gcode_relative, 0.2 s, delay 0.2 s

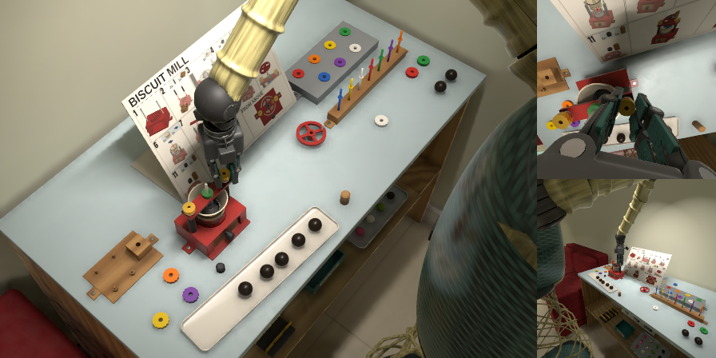R 672 -20 958, 0 1 -100, -58 -81 -1, 22. Base. Camera 146 552 2062, 33 -46 -83, -81 -58 0

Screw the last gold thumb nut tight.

G91 G1 X0.1 Y0.0 Z-0.1 A-0.4 B-0.1 C-23.3 S16.1
